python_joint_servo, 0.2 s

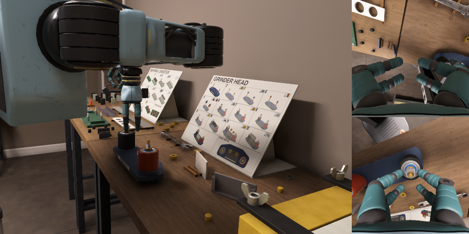R joints 89 3 -94 97 -92 85 -143, 353 87 112, 0 0 -100, 54 84 0, 26, tips 18 -21 131, 19 22 131, -19 21 131, -19 -21 131. L joints 105 66 -95 116 -81 95 -39, 423 262 205, 0 -1 -100, 2 -100 1, 24, tips 19 20 109, 19 -20 109, -19 -19 109, -19 20 109. Torso joints 735. Base. Camera -129 -654 334, 66 72 -21, 74 -67 3
right.servo_j([1.556, 0.045, -1.647, 1.690, -1.598, 1.491, -2.496])
right.gripper.move(0.026)
right.move_thumb(0.018, -0.021, 0.131)
right.move_index(0.019, 0.022, 0.131)
right.move_middle(-0.019, 0.021, 0.131)
right.move_ring(-0.019, -0.021, 0.131)
left.servo_j([1.832, 1.152, -1.659, 2.022, -1.408, 1.653, -0.682])
left.gripper.move(0.024)
left.move_thumb(0.019, 0.020, 0.109)
left.move_index(0.019, -0.020, 0.109)
left.move_middle(-0.019, -0.019, 0.109)
left.move_ring(-0.019, 0.020, 0.109)
torso.move(0.735)
base.move(0.000, 0.000, 0.000)

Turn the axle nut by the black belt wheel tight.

right.servo_j([1.557, 0.043, -1.646, 1.687, -1.597, 1.492, -2.506])
right.gripper.move(0.025)
right.move_thumb(0.018, -0.018, 0.131)
right.move_index(0.019, 0.019, 0.131)
right.move_middle(-0.019, 0.019, 0.131)
right.move_ring(-0.019, -0.019, 0.131)
left.move_ring(-0.019, 0.019, 0.109)
